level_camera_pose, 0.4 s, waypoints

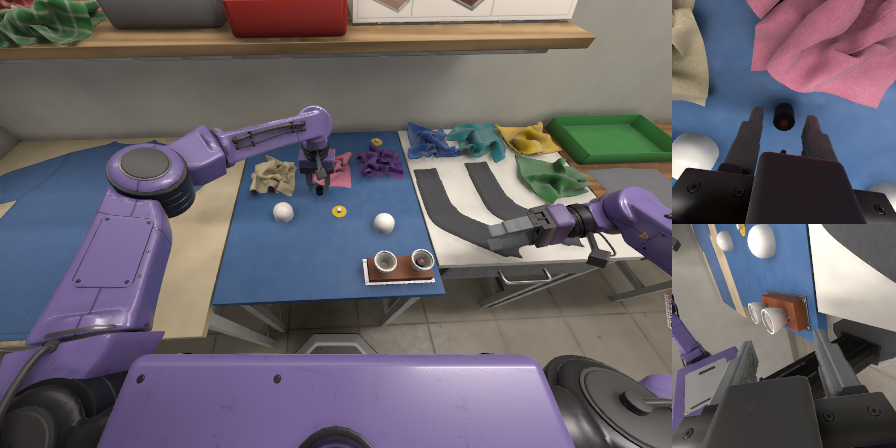R 364 449 249, -87 50 0, 50 87 0, 60. L -53 527 481, 0 100 0, 100 0 0, 42. Base. Head 0 57. Camera 566, 0 84 54, 100 0 0
R591612312413550500550587500060 L487632370500600500600500500042 B500500500 E500500

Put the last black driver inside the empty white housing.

R591612312413550501550587500060 L487634370501600500600499500042 B500500499 E501500
